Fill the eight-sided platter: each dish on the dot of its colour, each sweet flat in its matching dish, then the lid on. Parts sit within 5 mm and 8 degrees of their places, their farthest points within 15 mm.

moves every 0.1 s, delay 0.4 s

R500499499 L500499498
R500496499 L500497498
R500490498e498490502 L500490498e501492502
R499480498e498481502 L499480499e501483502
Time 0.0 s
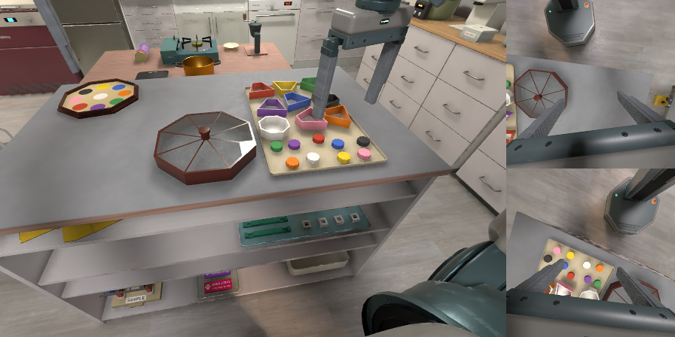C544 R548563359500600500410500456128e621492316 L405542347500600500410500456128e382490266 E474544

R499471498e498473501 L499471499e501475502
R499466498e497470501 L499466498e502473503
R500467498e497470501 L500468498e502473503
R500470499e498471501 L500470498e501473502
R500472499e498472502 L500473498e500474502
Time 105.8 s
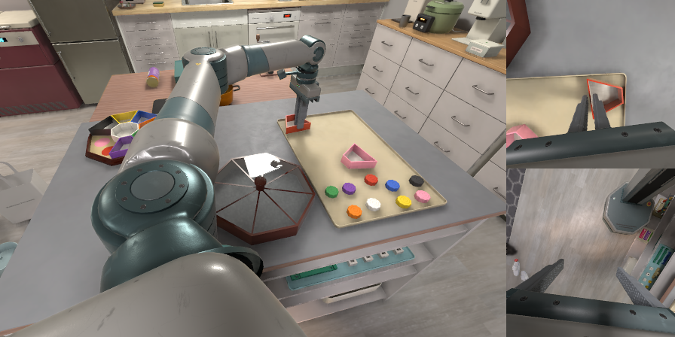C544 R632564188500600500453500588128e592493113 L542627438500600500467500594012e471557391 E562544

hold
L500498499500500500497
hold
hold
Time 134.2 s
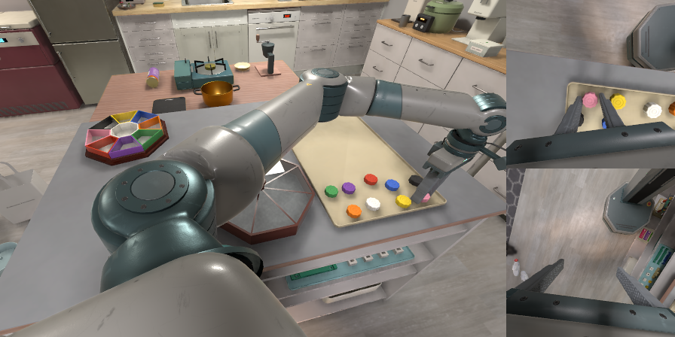C543 R632563188500600500453500588128e592493113 L620632357500600500413500451041e536561373 E562544

L499499500500500500497
Le503497498
hold
hold
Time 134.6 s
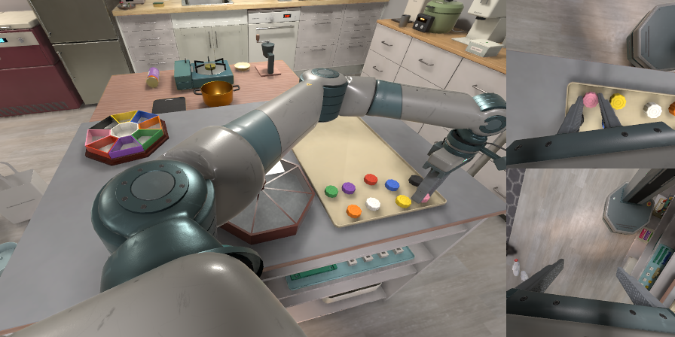C543 R632563188500600500453500588128e592493113 L620632357500600500413500451036e536561373 E562544

hold
hold
L498489500
L497477500
L493461501
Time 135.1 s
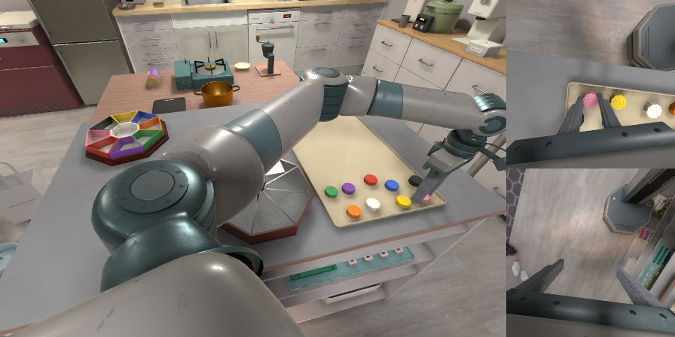C543 R632564188500600500453500588128e592493113 L620633357499600500413499451035e536561373 E562544

L485452503
L470455508
L453465512e461483523
L435480516e444491530
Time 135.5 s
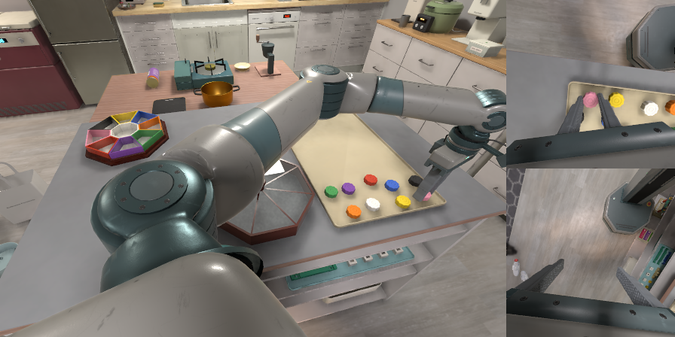C543 R632564188500600500453500588128e592493113 L620629357500600500413500451035e536560373 E562544

L424490519500501500500e431495532
L417497520
L414499521
L413500521499501501500
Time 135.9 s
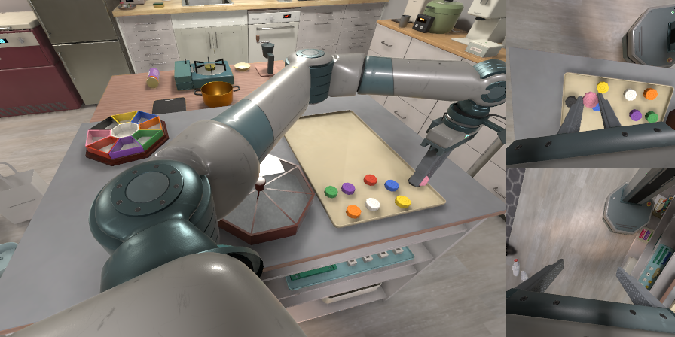C543 R632564188500600500453500588128e592493113 L609615360500600500413500451035e529553378 E562544

L413500521
L413500521499502501500
L414500521
L414500520
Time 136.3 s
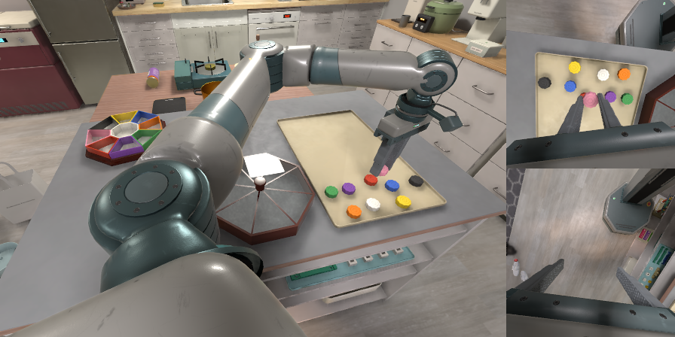C544 R632564188500600500453500588128e592493113 L583614366501600501413501452035e505552388 E562544

L414499520500501501500
L414499520500501501500
L414499520500501501500
L414500520500502501500
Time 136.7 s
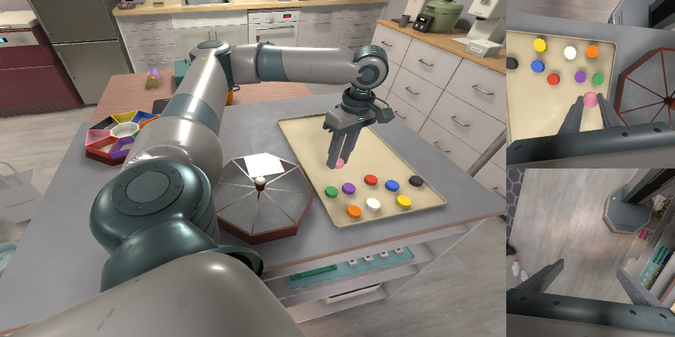C544 R632564188500600500453500588128e592493113 L556614373501600500412501453035e476553392 E562544

L414499520
L414499520e419499461
L415499520500501501500e423501457
L415499520e429503453
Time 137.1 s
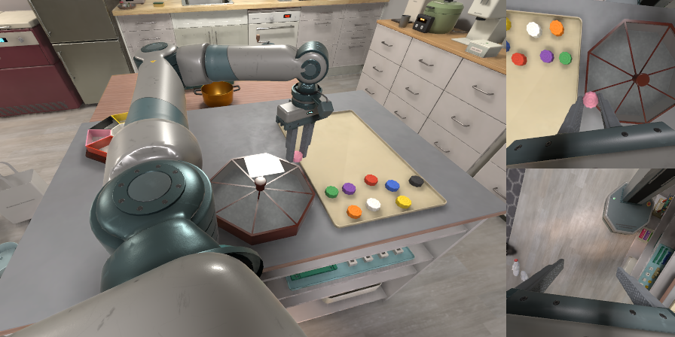C544 R632564188500600500453500588128e593493113 L528614380501600500411501454035e446553387 E562544

L415499520500501500500e435503451
L415499520500501500500e441502448
L415499520500502501500e447502448
L415500520e454502449
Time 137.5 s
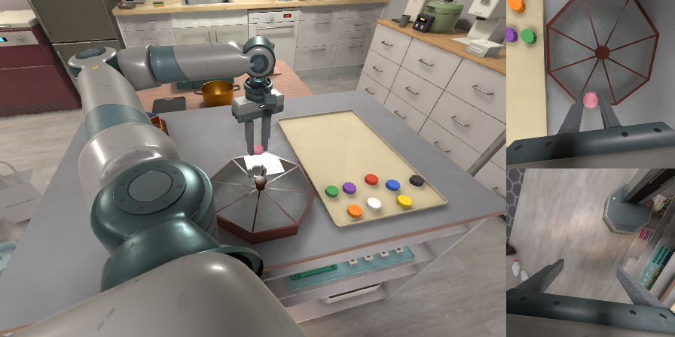C543 R633563188500600500453500588128e593493113 L503613386500600500410500455035e419552375 E562544

L415499520e459501451
L415499520500501501500e465501453
L414499520e471501457
L414499520501502500500e476501461
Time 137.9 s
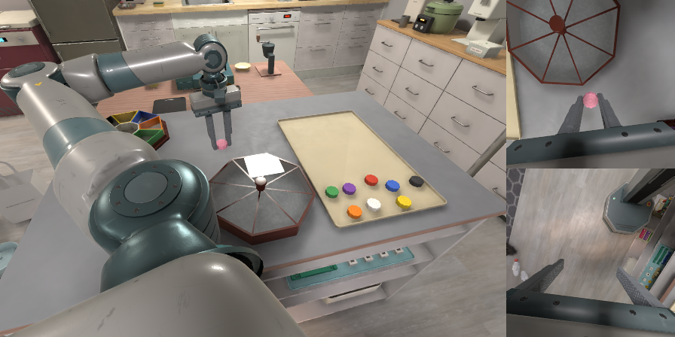C543 R633564189500600500453500588128e593493114 L472614393501600500410500457035e398553357 E562544

L415499520e480501465
L415499520e485499473
L415499520501501501500e489499478
L415499521e493498486
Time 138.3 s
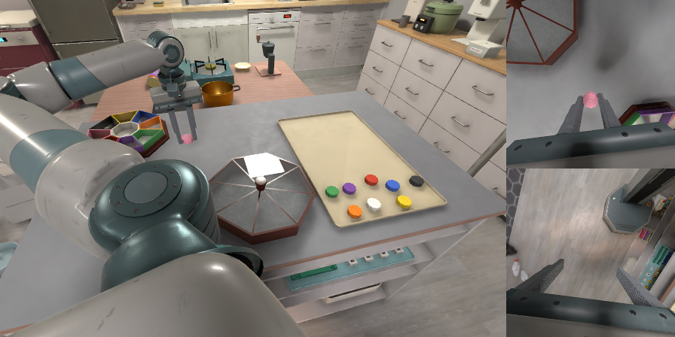C543 R633564189500600500453500588128e593493114 L444614400500600499409500458035e386554342 E562544

L415498521501501501500e495497491
L415499521501501501500e499497498
L415499521e502496504
L416499521e505497512
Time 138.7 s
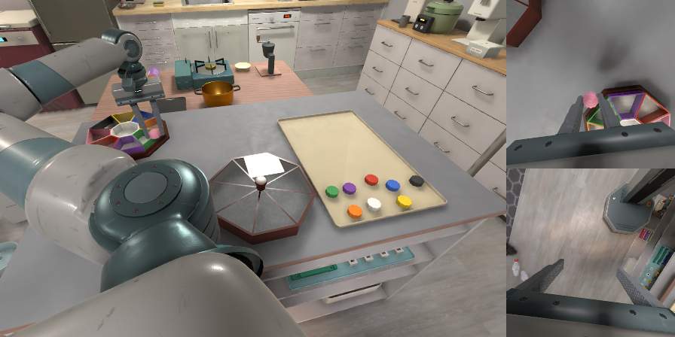C543 R633563189500600500453500588128e593493114 L416614407501600500408501460035e380554331 E562544

L419499520500501502500
L429503518
L442508515
L461516510
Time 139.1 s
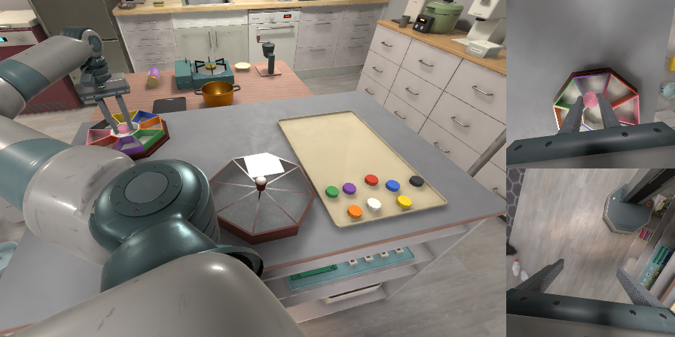C543 R633564189500600500453500588128e593493114 L388614414502600500408501461035e379554329 E562544

L478520506501500501500
L490516503
hold
hold
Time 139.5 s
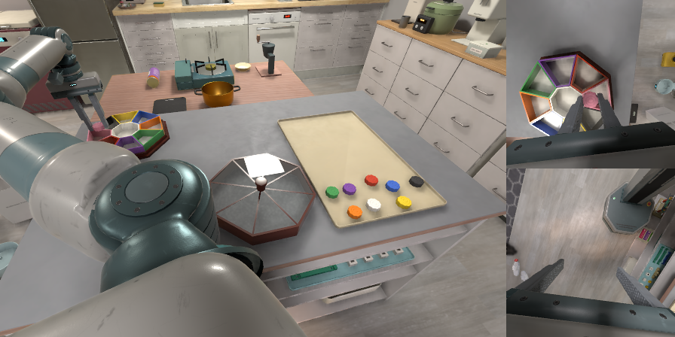C543 R633564189500600500453500588128e594493114 L365616419501600499408501461035e383553336 E562544

hold
hold
hold
hold
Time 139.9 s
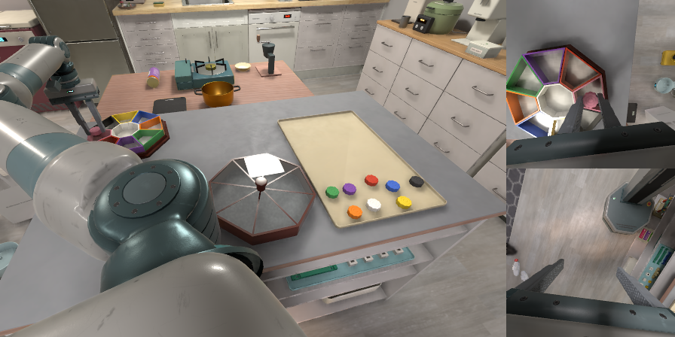C543 R633564189500600500453500588128e594493114 L361621420501600499408501461035e384555339 E562544

L501499499
L502498498
hold
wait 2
L500499499
